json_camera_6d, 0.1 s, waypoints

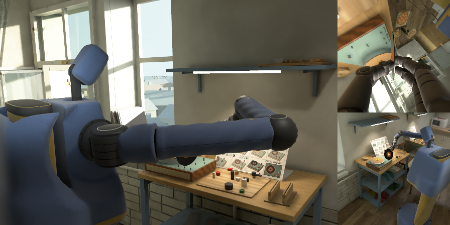R 159 157 1621, -74 50 45, -66 -43 -61, 0, tips 0 -9 177, 15 9 178, -15 11 178. Base. Camera 623, -3 -99 -15
{"arm": {"position": [0.159, 0.157, 1.621], "rotation": [0.114, 0.747, -0.655, -0.664, -0.433, -0.609], "gripper": 0.000, "thumb": [0.000, -0.009, 0.177], "index": [0.015, 0.009, 0.178], "middle": [-0.015, 0.011, 0.178]}, "base": [0.000, 0.000, 0.000]}

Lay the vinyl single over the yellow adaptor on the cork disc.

{"arm": {"position": [0.122, 0.160, 1.669], "rotation": [-0.247, 0.652, -0.717, -0.627, -0.671, -0.395], "gripper": 0.000, "thumb": [0.000, 0.002, 0.171], "index": [0.015, 0.000, 0.175], "middle": [-0.015, 0.003, 0.175]}, "base": [0.000, 0.000, 0.001]}
